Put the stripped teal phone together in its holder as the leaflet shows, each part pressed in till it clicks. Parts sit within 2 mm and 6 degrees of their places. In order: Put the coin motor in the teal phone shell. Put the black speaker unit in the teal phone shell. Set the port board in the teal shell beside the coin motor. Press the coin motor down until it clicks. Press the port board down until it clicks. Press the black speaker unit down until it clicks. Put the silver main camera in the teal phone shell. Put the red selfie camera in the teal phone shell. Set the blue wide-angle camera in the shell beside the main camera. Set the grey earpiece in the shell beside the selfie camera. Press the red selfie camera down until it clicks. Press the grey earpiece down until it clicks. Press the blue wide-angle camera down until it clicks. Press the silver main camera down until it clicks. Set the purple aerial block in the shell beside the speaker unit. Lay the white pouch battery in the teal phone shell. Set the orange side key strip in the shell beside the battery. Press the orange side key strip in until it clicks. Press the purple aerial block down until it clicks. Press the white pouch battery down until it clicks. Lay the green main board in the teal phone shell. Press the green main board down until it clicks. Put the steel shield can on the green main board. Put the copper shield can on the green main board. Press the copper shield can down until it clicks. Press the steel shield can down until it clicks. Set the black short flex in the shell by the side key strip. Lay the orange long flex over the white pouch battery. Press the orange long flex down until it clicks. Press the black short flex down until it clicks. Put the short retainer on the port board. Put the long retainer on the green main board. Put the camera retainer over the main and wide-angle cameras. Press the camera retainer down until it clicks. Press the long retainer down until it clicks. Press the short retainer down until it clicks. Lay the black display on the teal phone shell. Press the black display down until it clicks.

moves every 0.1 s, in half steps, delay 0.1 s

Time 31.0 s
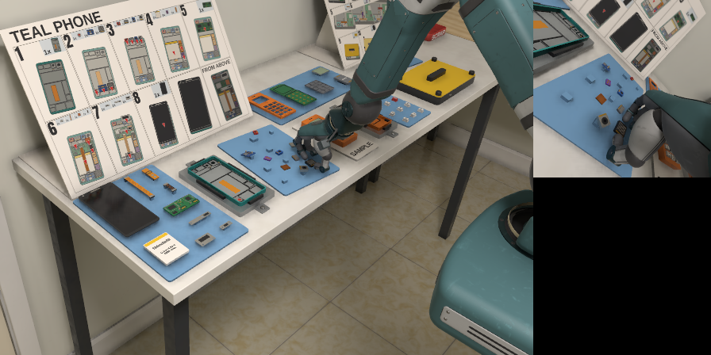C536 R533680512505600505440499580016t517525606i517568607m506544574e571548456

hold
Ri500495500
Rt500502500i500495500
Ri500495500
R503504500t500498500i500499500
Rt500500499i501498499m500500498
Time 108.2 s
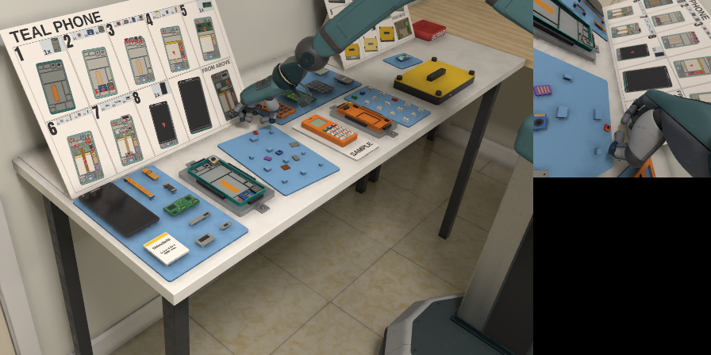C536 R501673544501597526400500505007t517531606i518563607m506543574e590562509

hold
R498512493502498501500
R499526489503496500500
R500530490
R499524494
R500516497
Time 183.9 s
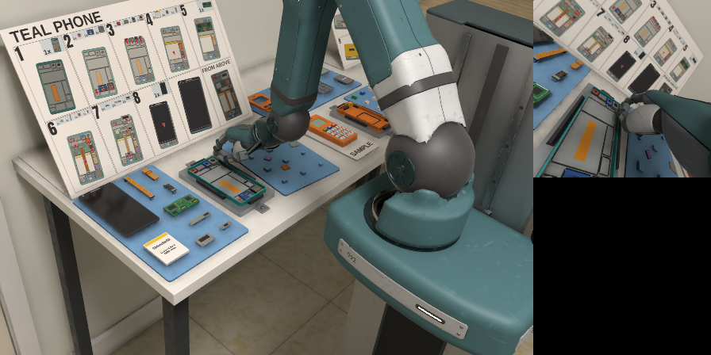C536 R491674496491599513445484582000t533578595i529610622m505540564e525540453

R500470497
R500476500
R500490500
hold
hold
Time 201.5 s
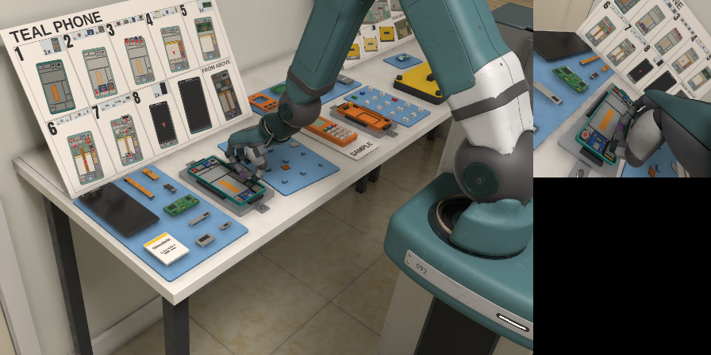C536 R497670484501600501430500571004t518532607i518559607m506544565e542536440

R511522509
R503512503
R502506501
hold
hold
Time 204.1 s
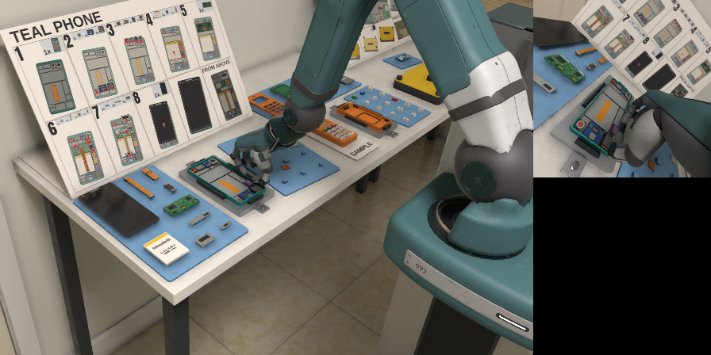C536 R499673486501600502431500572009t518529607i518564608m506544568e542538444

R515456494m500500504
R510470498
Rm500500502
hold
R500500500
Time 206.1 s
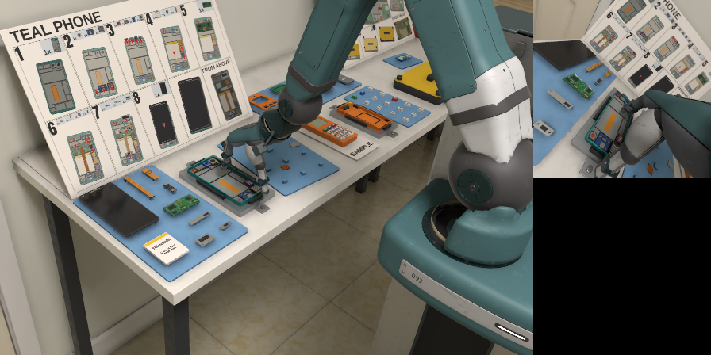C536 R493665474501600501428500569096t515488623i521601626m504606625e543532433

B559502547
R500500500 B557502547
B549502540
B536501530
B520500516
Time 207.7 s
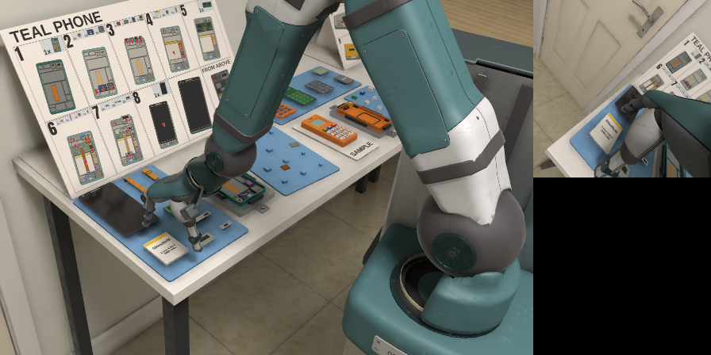C536 R465665433501600501417500556096t515490623i521601626m504604625e521532397

R457460527491516508500t500506500i501499499m500496499
R457460527491516508500t500501500
R465466523492514506500t500506500i500496500m500498500
R480478515495508503500t500502500i500498500
hold
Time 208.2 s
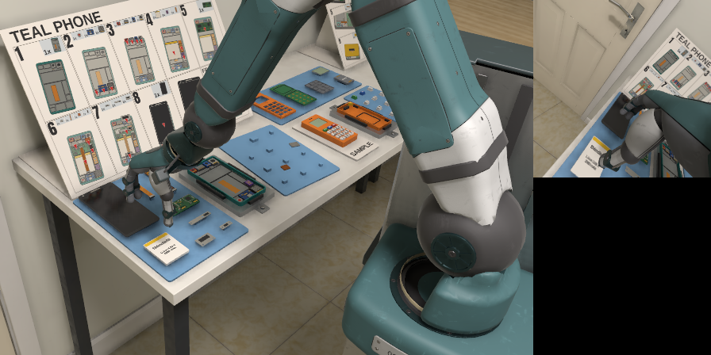C536 R455656438495600494425500566077t515501624i521593625m504594625e522531396

hold
hold
R509514492
R520530485
R531546479
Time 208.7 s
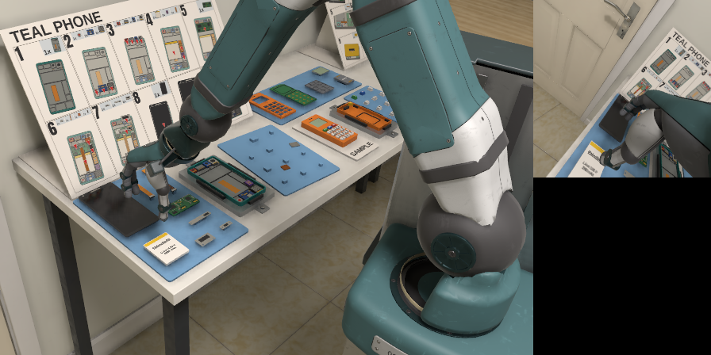C536 R455656439494600494426500567073t515503624i521591625m504592625e522531396

R537554476
R533552478
R523542485
R511524493
hold
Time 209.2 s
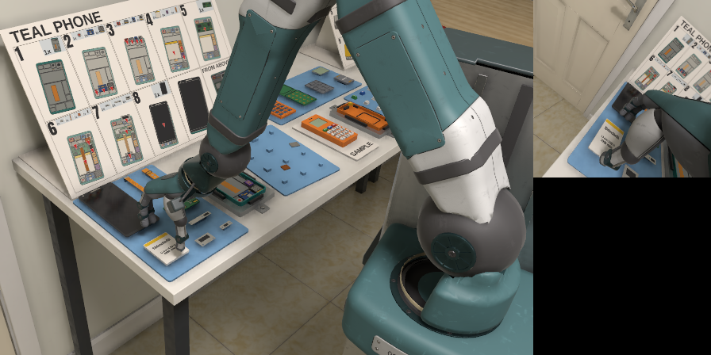C536 R462668433494600494426500567073t515503624i521591625m504591625e518535399

R500500500
hold
R499502502
R499512502
R499522502500500500500
R499526502
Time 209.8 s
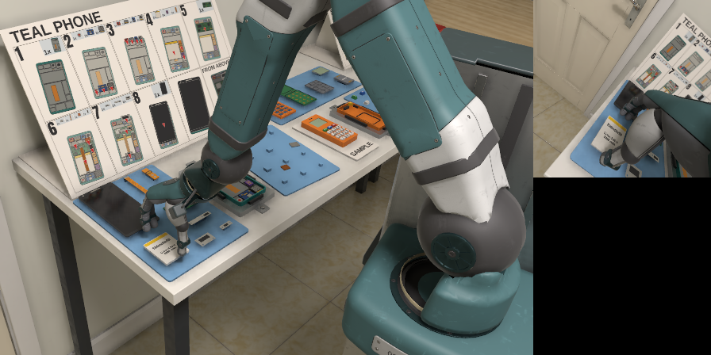C536 R463670433494600494426500567073t515503624i521591625m504591625e517536400

R500522500
R503514500
R500510500
R500506500
hold
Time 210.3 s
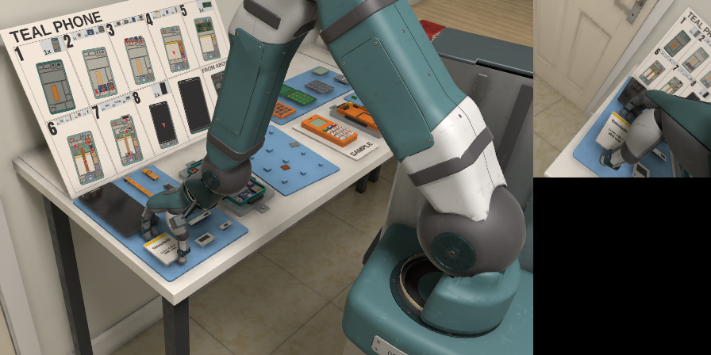C536 R463674433494600494426500567073t515503624i521591625m504591625e514539403

hold
Rt500506500i500494500m500495500
hold
Ri500494500m500495500
Rt500505500i500495500m500495500
Rt499500500i500499500m500495500
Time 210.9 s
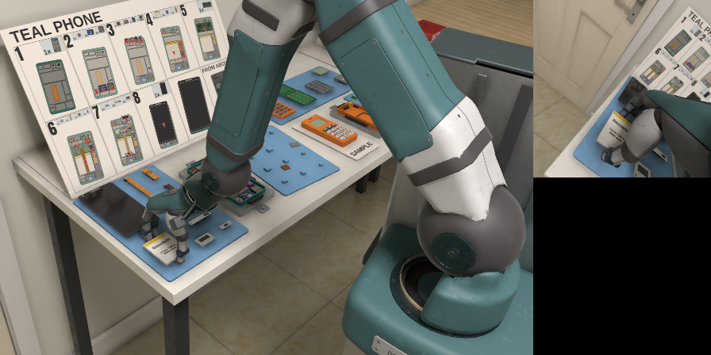C536 R463675433494600494426500567064t515507624i521586625m504587625e513540403

Rt500501500i500499500m501500500
Rt500507500i500496500m500499500
Rt501513500i500493500m500498500
Rt501516500i500491500m500496500
Rt501514499m500496499
Rt501514499i499490500m500494499
hold
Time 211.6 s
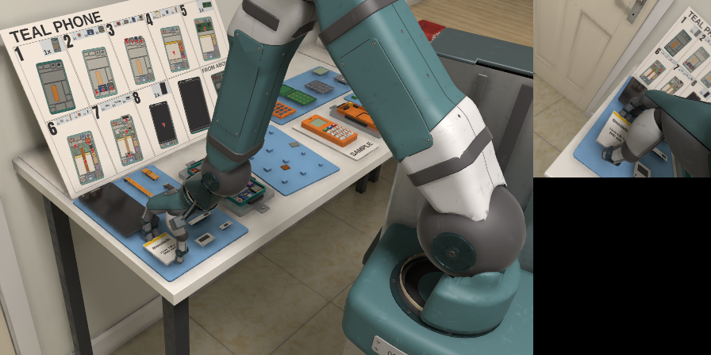C536 R463675433494600494426500567061t515509625i522585625m504586626e513540403

hold
R500496500
R500492500
R500484500
R500476500
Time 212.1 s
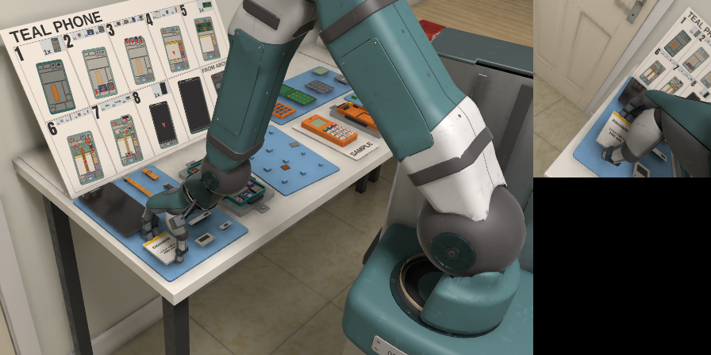C536 R463674433494600494426500567061t515509624i521585626m504585625e514539402

R500464500
R500456500
R500452500
R500458500
R500474500
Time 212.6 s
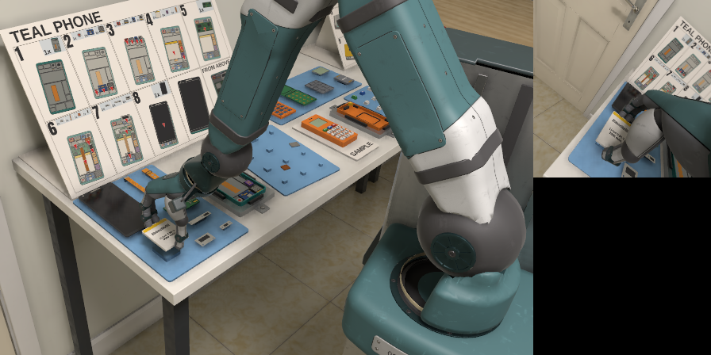C536 R463665433494600494426500567061t515509624i521585626m504585625e520533398

hold
hold
R500500500
hold
B493500499
B480500499
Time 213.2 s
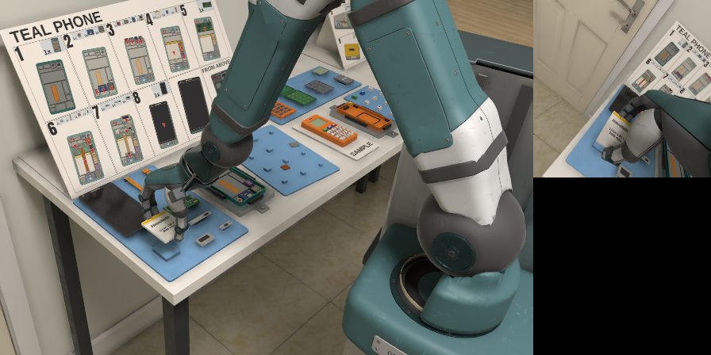C536 R463662433494600494426500567061t515509624i521585626m504585625e522531397

B465500497
B453500494
B444501492
B438501493
B435501495
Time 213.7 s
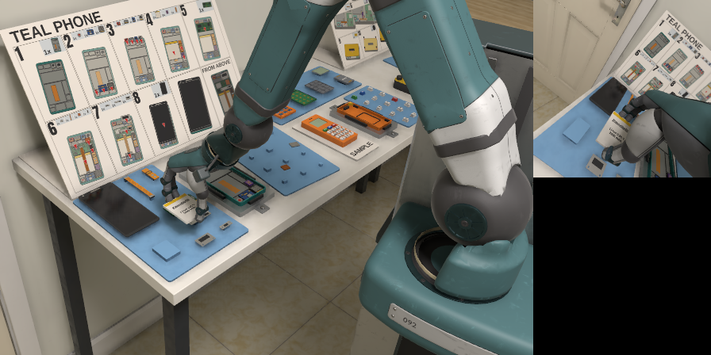C536 R472662450494600494426500568061t515509624i521585626m504585625e531531413

B437501496
B441501496
B450501498
B462501499
Rt499514499i500490499m500495499 B476500500
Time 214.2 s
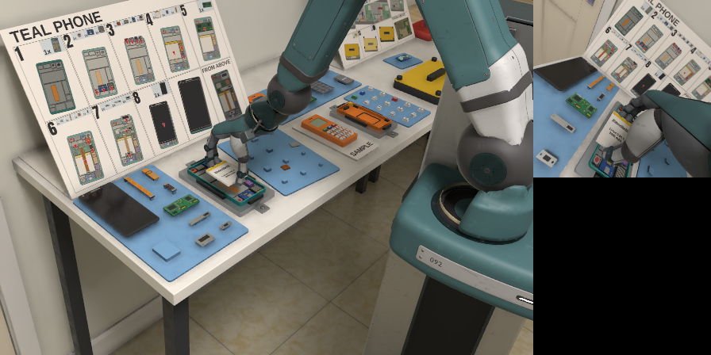C536 R488662478494600494427500569061t515509624i521585626m504585625e546531440

hold
hold
hold
hold
hold
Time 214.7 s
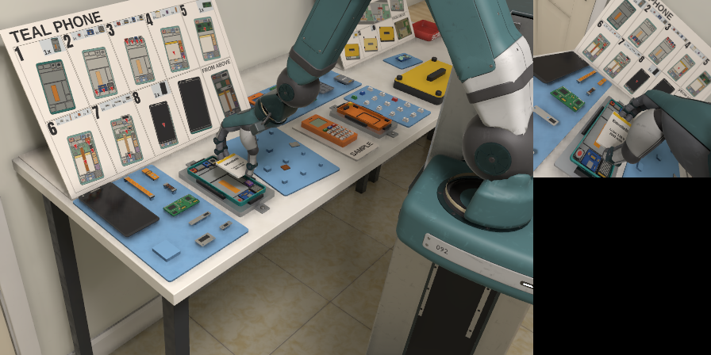C536 R491662483494600494427500569061t514508624i521584625m504585625e550531445

hold
R498502499t502514499
R496510499
R491522498500498500500
R488528495500496500500
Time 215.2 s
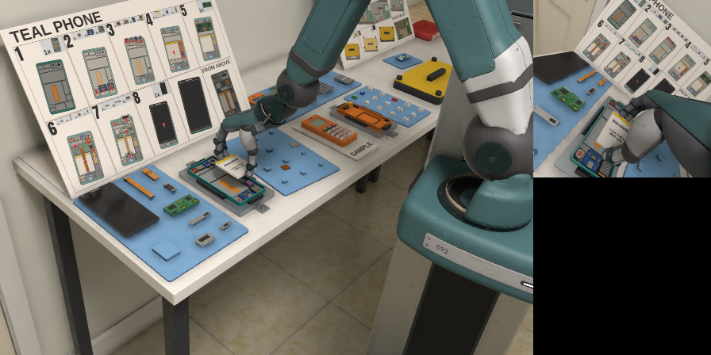C536 R491663483494600494427500569061t515508624i521584625m504585625e549532445

R488528495
R490524497500498500500
R494518498500498500500
R496508499
hold
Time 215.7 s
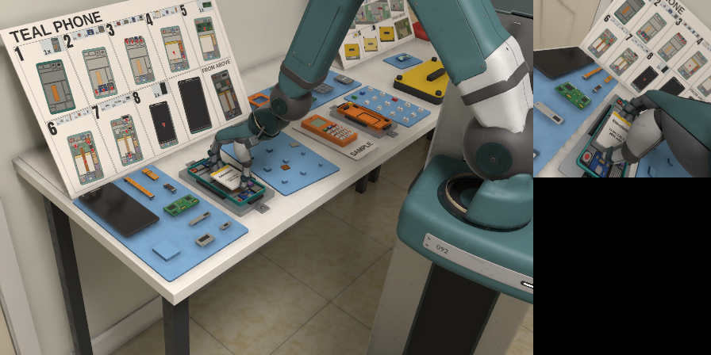C536 R488669482495600494426500567061t515508624i521584625m504585625e544536448

hold
R500500500
R500502500
R500506500
R502508501
R502510501
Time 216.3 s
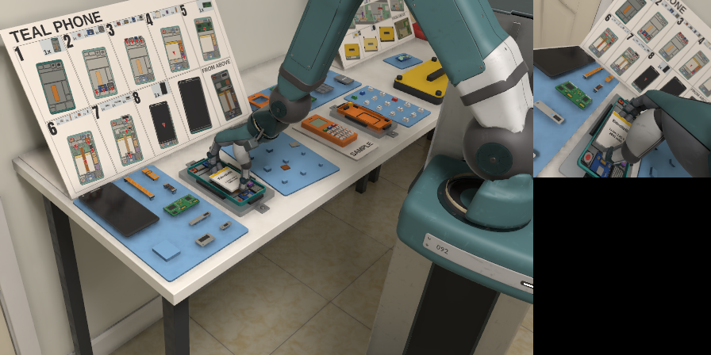C536 R488670482495600494426500567061t515508624i521584625m504585625e543537449

R499508502
R499506502
R500504500
hold
R501502498t501511500i500493500m500497500
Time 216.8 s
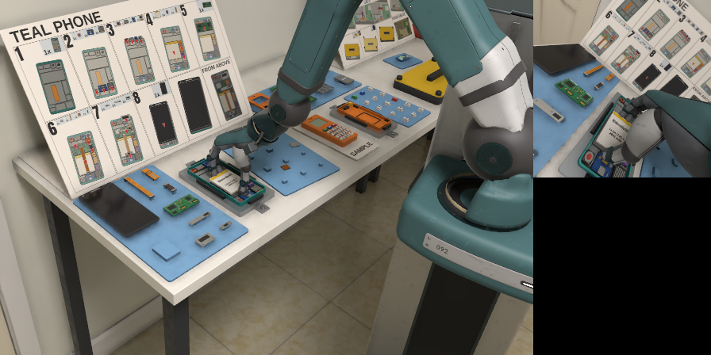C536 R488672483495600494426500567061t515508624i521584625m504585625e542538450

Rt500504500i500498500m500499500
Rt500499500i500501500m500501500
Rt500497500i500503500m500503500
Rt500495500i500505500m500505500
Rt500495500i500506500m500505500
Rt500497500i500504500
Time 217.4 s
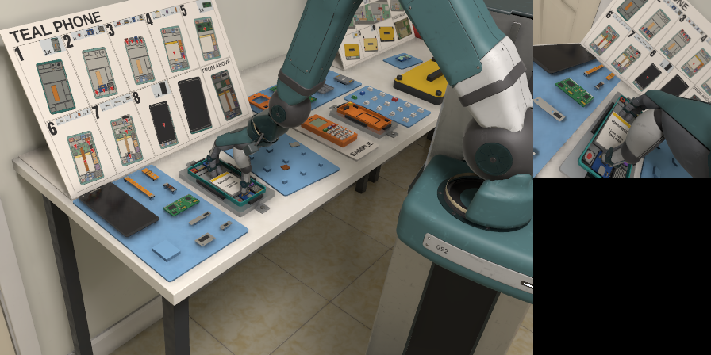C536 R488672482495600494426500567067t515505624i521587625m504588625e541538450

Rm500501500
R500498500
R500492500
R500484500
R500474500
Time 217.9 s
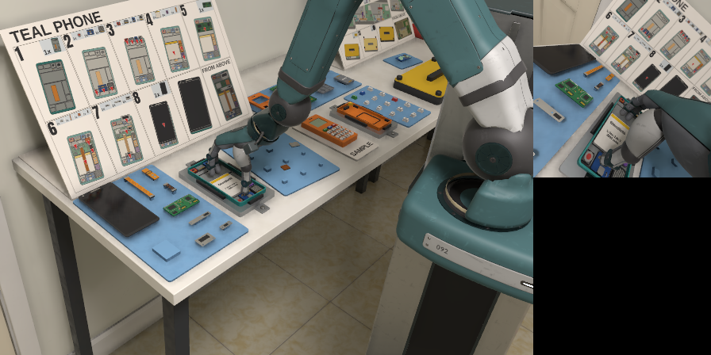C536 R488671482495600494426500567074t515502624i521591625m504591625e542538449

R500464500
R500456500
R500456500
R500470500
hold
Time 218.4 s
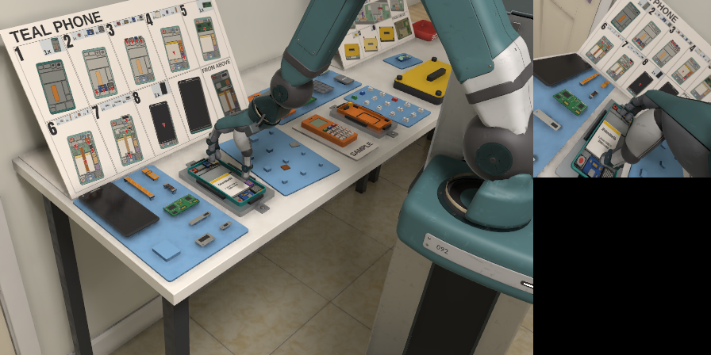C536 R488662482494600494426500567074t515502624i521591625m504591625e548532445

hold
hold
Rm500499500
Rt500497500i498504500m500488498
Rt500492500i496509500m501468483
Rt501488499i495512499m502456461
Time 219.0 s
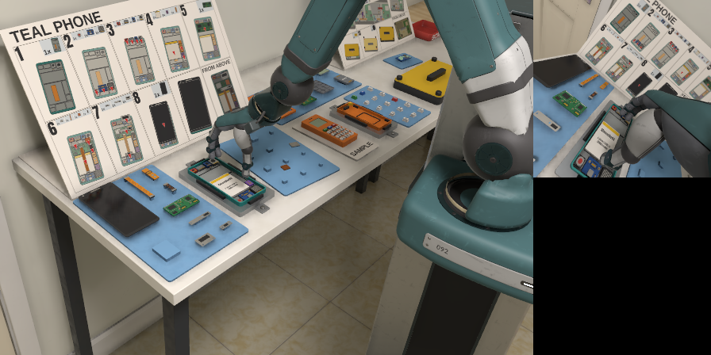C536 R488661482495600494426500567073t515502624i521592625m504588625e549531444

Rt501489498i496510498m502468455
Rm501485468
Rm501497486
Rm500499495
hold
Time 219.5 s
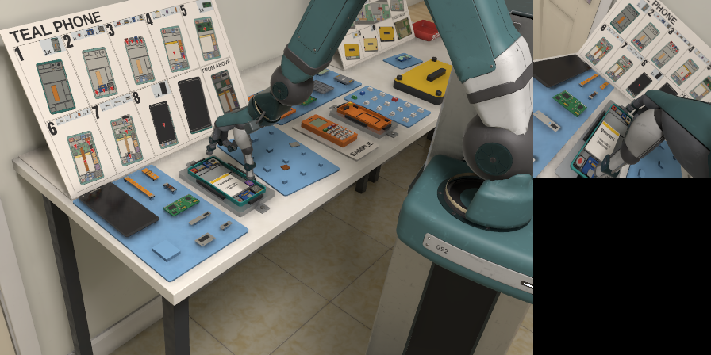C536 R488661482495600494426500567071t515488623i516605624m506544577e549532445

hold
B497500499
B490500499
B480500498
B470500497
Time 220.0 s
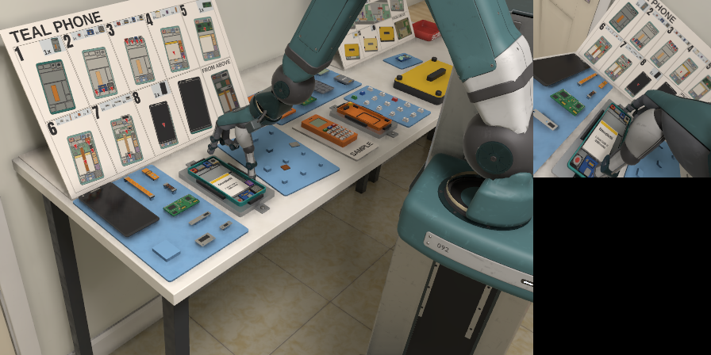C536 R489661484495600494426500567071t516488623i515605624m506544574e549532446

B460500496
B452500495
B445500494
R502500501 B439501494
B434501494
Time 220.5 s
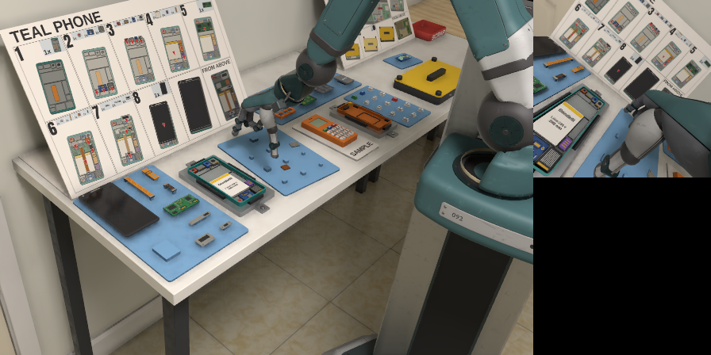C536 R502661506495600494427500568071t516488623i515605624m506544574e560532464

B430500495
B428500496
B426501494
B427501493
B428500495
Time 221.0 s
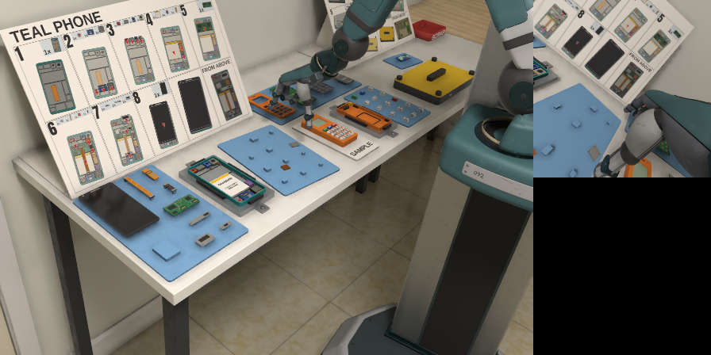C536 R522661539494600494428500570071t516488623i515605624m506544574e579532496

B432500496
B436500494
B442501494
B449500496
B457500497
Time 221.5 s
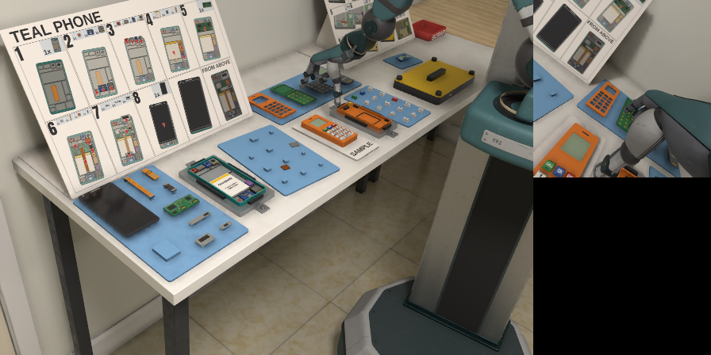C536 R541661569494600494430500571071t516488623i515605624m506544574e598532525

B466500498
B475500497
B485500499
hold
hold
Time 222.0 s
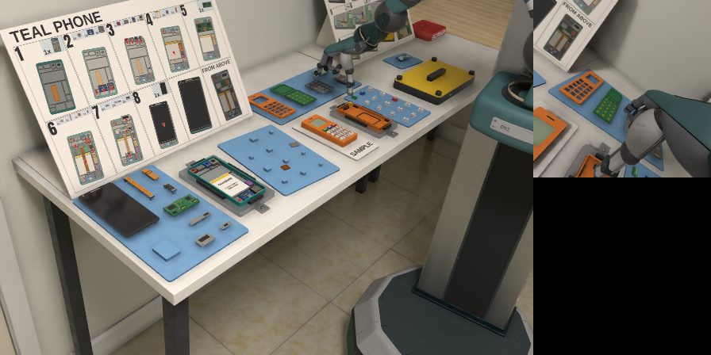C536 R549661581494600494430500572071t516488623i515605624m506544574e607532539

hold
hold
hold
hold
hold
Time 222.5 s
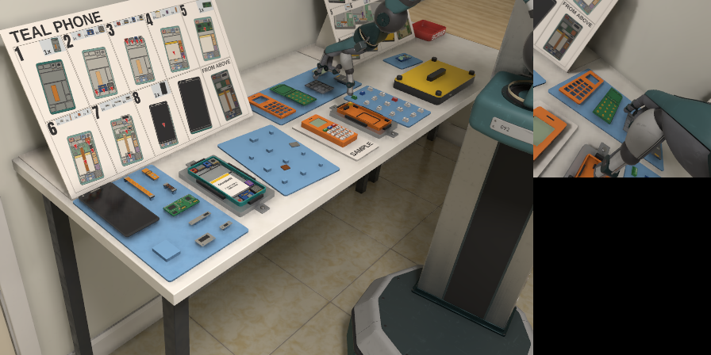C536 R549661581494600494430500572071t516488623i515605624m506544574e608532539

R486500489503492500500t500516501i500488501
R470500473504484498500t500519496
R449502455507474498500t500517494i500487500
R436502442508468496500t500514486i500488489
R427502435510464498500t500512486i500487483
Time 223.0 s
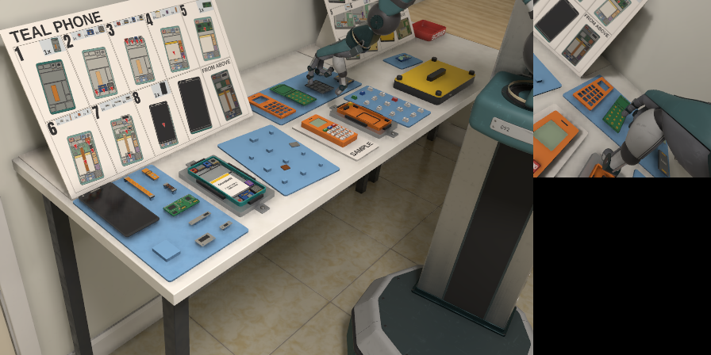C536 R542661575496600497421499562045t516507619i515590625m506544574e605532537

R424502432510464498500t501512490i501489484
R421502430511462499500t501513495i501491492
R420502427511462499500t501513499i501490498
R420502424511464499500i501488500
R418504423513464500500t500497499i500499499m500500499
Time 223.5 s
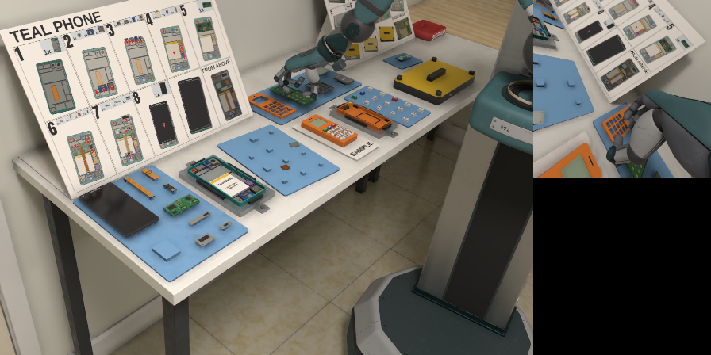C536 R523662559499600507406496533015t517527607i517571608m506544574e596535531

R417504422513462500500t500495500i501496500m501500500
R415504420513464500500t500497500i500498500m501500500
R414502419514464501500t500500499i501494499m500500499
R412502418514464501500t500503500i500497500m499500500
R412504415514464501500t500505500
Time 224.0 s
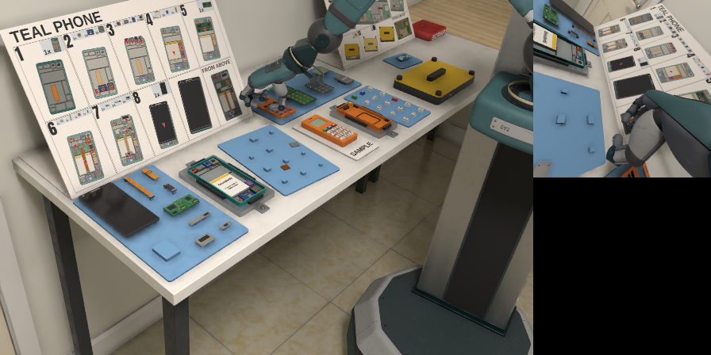C536 R502663540495598518400495500014t517525606i518564607m507544574e586541523

R412504415513466503500m500500501
R414504416515466504500t500501499i500498499
R414502419515468504500t501502498i501495498m500500498
R412504418515468504500t500500499i500499499m500501500
R412504418515470504500t500503499i500498499m500500499
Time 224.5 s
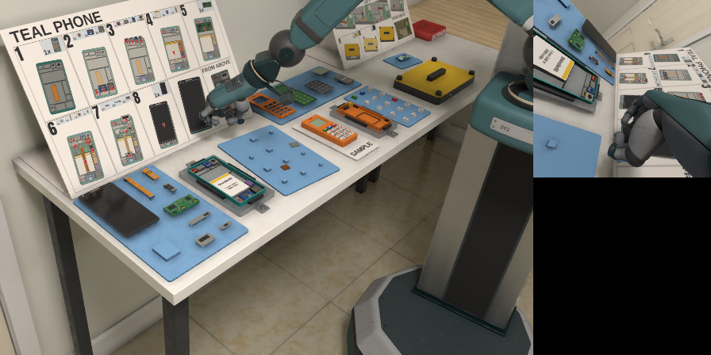C536 R479664521487595528405496470008t518530605i518561607m506543573e576551514

R415504417515470504500t500500501i500503501m500500502
R414504419513472506500m500500501
R414504419515472507500
R415506420515472507500
R422510425513476506500
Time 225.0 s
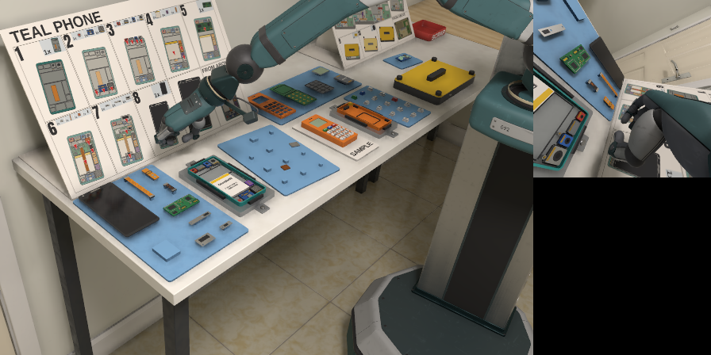C536 R456665501475590536416498446008t518530606i518564608m506544574e567567505

R434520438511480506500
R459532461507488504500
R483538483503494503500
R495524496
hold
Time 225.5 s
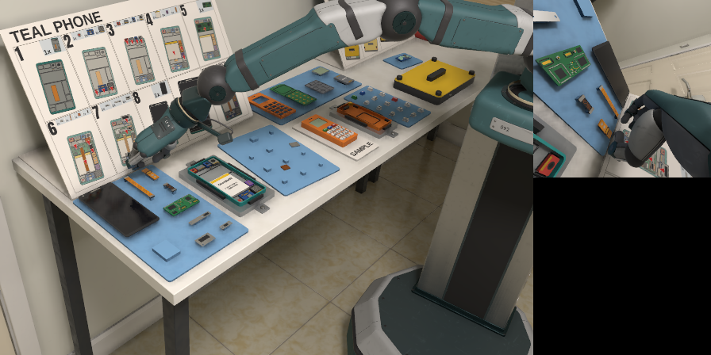C536 R444671490469587539423501436009t518530606i518564608m506544574e561586500

hold
hold
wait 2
R503512503
R505524504
R502528504
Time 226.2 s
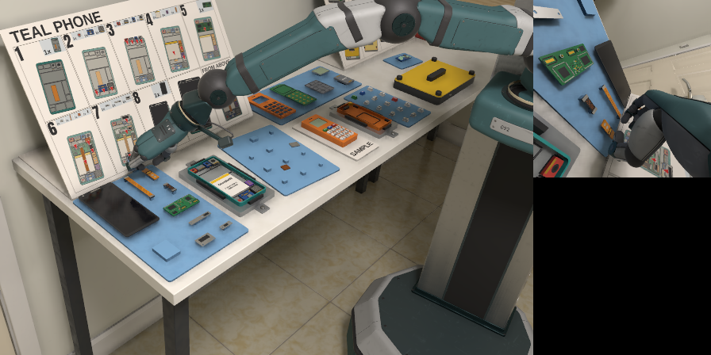C536 R445673490468587538423500436009t518530606i518564608m506544574e561587500

R500520503
R502516501
R500512500
hold
hold
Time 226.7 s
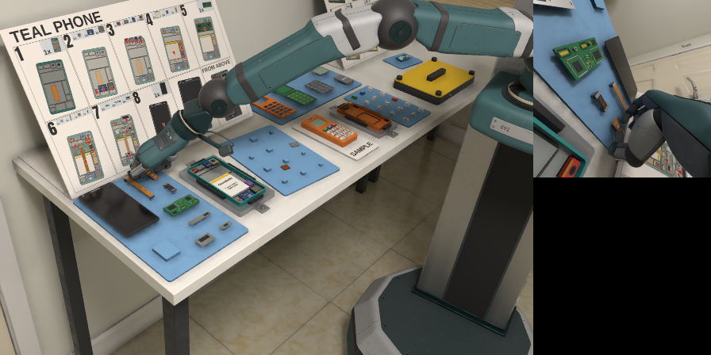C536 R445678491468587539423500436009t518530606i518564608m506544574e560591500

hold
Rt500505500i500495500
hold
Ri500495500
Rt500502500i500495500
Ri501495500
Rt500498499i500498499
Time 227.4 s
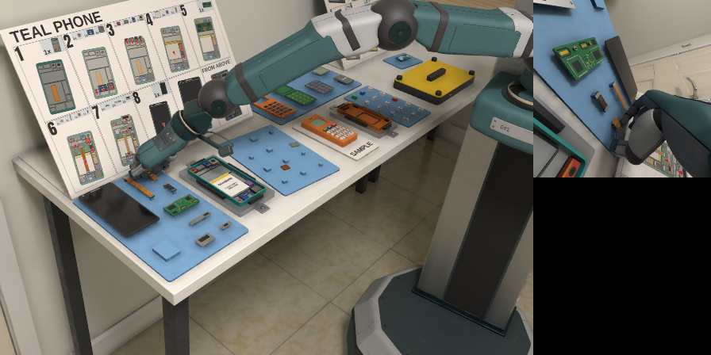C536 R445678491468587539423500436002t518534606i518559608m506544574e560591500

Rt501501498i501498498m500500497
hold
R500498500t500504499i500497499m500500497
R500494500i500496499m500500497
R500488500m500500497
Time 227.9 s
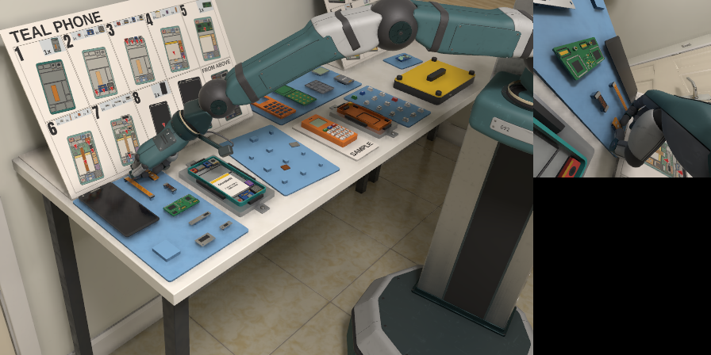C536 R445678491468587539423500436002t518534606i519558608m506544571e560591500

R502480501i501496498m500500497
R502470501t500504498m500500497
R500460500
R500454500m500500497
R500454500
